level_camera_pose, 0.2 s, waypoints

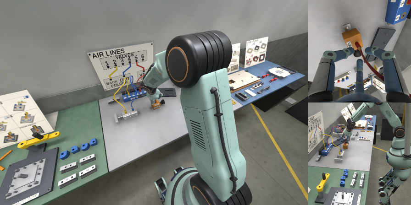R 9 565 548, 15 90 41, 30 -44 85, 31, tips 0 -24 146, 21 12 146, -20 12 146. Base. Head -25 48. Camera 1521, 0 74 67, 100 0 0
R502641387515590541530456585031t500500500i500500500m500500500 B500500500 E500500

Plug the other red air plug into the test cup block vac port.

R502633380515590541530456585031 E501500
